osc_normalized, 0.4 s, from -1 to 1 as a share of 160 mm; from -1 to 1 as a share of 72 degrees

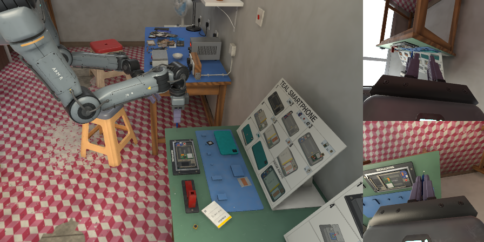R 502 -151 92, 0 0 -100, 30 96 0, 7. L 475 45 85, 33 -80 -50, 93 38 0, 24. Base. Camera 147 -981 721, 34 74 -58, 92 -39 3

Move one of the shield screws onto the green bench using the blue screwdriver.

[0.053, 0.181, -0.002, 0.003, 0.005, 0.048, 1.00, 0.000, 0.000, 0.000, 0.000, 0.000, 0.000, 0.49, 0.000, 0.000, -0.046]
